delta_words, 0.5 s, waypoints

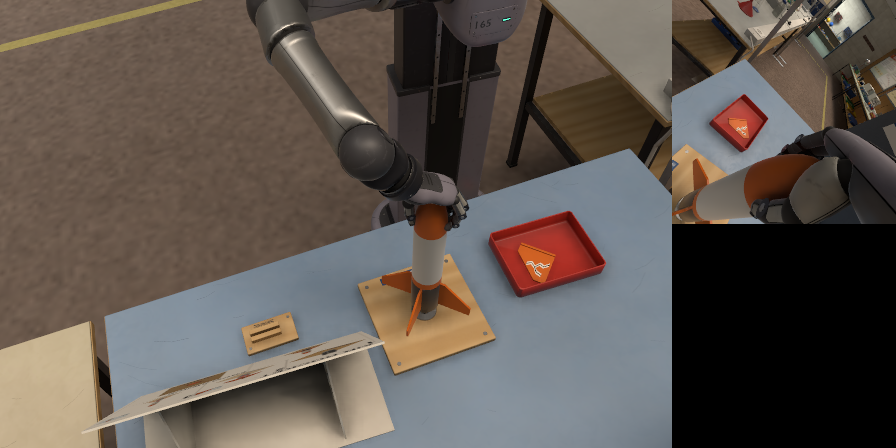R 86 717 538, -1 100 0, 99 1 15, 41, tips 13 12 104, 18 65 105, 3 66 105, -10 59 102. Base. Camera 1780, -7 80 60, 100 8 0

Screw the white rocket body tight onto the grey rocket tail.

R right 2 near 1 cw 63 tipright 1 close 15t502532491i499479495m501487497r501497499 B500500500
